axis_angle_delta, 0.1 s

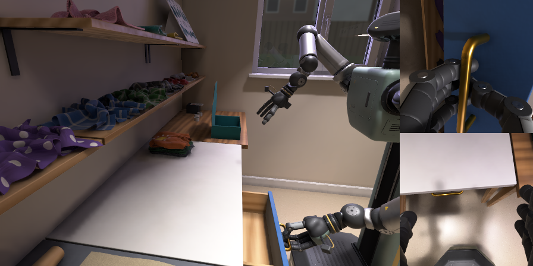R 514 -84 972, 57 1 -82, 1 -100 0, 119, tips 0 -69 145, 23 67 147, 0 67 147, -23 67 147. L 448 394 667, 84 2 -54, 54 1 84, 0, tips 0 2 140, 23 3 143, 0 -7 147, -23 3 143. Base. Camera 632 1088 1268, 16 -93 -32, -98 -18 2

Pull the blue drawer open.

right position: -0.1 0.0 0.0; gripper: 11.9; thumb: 0.0 0.1 0.0; index: 0.0 -0.1 0.0; middle: 0.0 -0.1 0.0; ring: 0.0 -0.1 0.0
left position: -2.8 0.2 0.0; rotation: 0.02 1.00 0.00 4.1; thumb: 0.0 -2.1 -1.5; index: 0.0 0.8 -0.4; middle: 0.0 2.0 -1.0; ring: 0.0 0.9 -0.6
base: 0.0 0.0 0.0
